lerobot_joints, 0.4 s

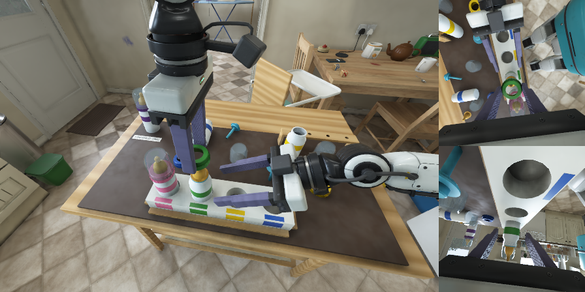R joints 85 62 -103 131 -76 19 -31, 365 -9 961, 14 87 -47, -99 16 0, 76. L joints 131 20 -108 103 128 -81 151, 373 48 1057, -1 1 -100, -98 22 1, 55. Torso joints 338. Base. Head 0 46. Camera 151 0 1308, 70 0 -72, 0 -100 0
{"right_j1.pos": 85.3, "right_j2.pos": 61.7, "right_j3.pos": -102.7, "right_j4.pos": 131.0, "right_j5.pos": -75.7, "right_j6.pos": 19.3, "right_j7.pos": -30.9, "right_grip.pos": 59, "left_j1.pos": 131.3, "left_j2.pos": 19.7, "left_j3.pos": -108.3, "left_j4.pos": 103.4, "left_j5.pos": 127.8, "left_j6.pos": -81.0, "left_j7.pos": 151.5, "left_grip.pos": 43, "t1.pos": 338.0, "forward.pos": 0.0, "left.pos": 0.0, "turn_left.pos": 0.0, "pan.pos": 0.1, "tilt.pos": 45.7}

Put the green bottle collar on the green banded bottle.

{"right_j1.pos": 85.1, "right_j2.pos": 61.8, "right_j3.pos": -102.6, "right_j4.pos": 131.0, "right_j5.pos": -75.4, "right_j6.pos": 19.2, "right_j7.pos": -31.2, "right_grip.pos": 59, "left_j1.pos": 129.8, "left_j2.pos": 19.2, "left_j3.pos": -110.1, "left_j4.pos": 105.4, "left_j5.pos": 125.8, "left_j6.pos": -77.2, "left_j7.pos": 156.3, "left_grip.pos": 31, "t1.pos": 338.0, "forward.pos": 0.1, "left.pos": 0.0, "turn_left.pos": 0.0, "pan.pos": 0.1, "tilt.pos": 45.7}
